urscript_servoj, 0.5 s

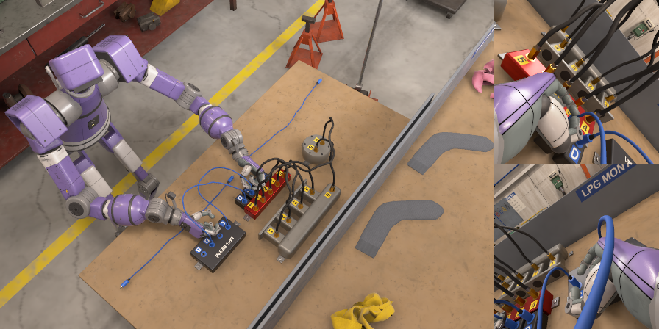R joints 57 14 -35 81 19 -30 85, 667 15 75, 37 84 -41, 91 -40 0, 13, tips 17 27 106, 18 67 107, 6 44 74, -10 40 66. L joints 54 33 -26 78 52 -27 79, 682 193 66, 49 -82 -28, -79 -56 26, 0, tips 15 -39 106, 19 -52 108, 7 -45 62, -10 -43 56. Torso joints 444. Base. Camera 1274 -490 1639, -36 41 -84, 77 64 -3
servoj([0.9943, 0.2412, -0.6183, 1.4129, 0.3371, -0.5278, 1.4873]) # right
rq_move(220) # right
set_thumb([0.017, 0.027, 0.106]) # right
set_index([0.018, 0.067, 0.107]) # right
set_middle([0.006, 0.044, 0.074]) # right
set_ring([-0.010, 0.040, 0.066]) # right
servoj([0.9362, 0.5731, -0.4554, 1.3639, 0.9033, -0.4722, 1.3850]) # left
rq_move(255) # left
set_thumb([0.015, -0.039, 0.106]) # left
set_index([0.019, -0.052, 0.108]) # left
set_middle([0.007, -0.045, 0.062]) # left
set_ring([-0.010, -0.043, 0.056]) # left
set_torso([0.444])
set_base([0.000, 0.000, 0.0000])

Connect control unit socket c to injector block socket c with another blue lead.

servoj([0.9990, 0.2379, -0.6195, 1.4062, 0.3374, -0.5277, 1.4863]) # right
rq_move(221) # right
set_index([0.018, 0.067, 0.108]) # right
servoj([0.9333, 0.5717, -0.4707, 1.3297, 0.9349, -0.4459, 1.3468]) # left
set_thumb([0.021, -0.059, 0.092]) # left
set_index([0.024, -0.032, 0.092]) # left
set_ring([-0.010, -0.042, 0.056]) # left
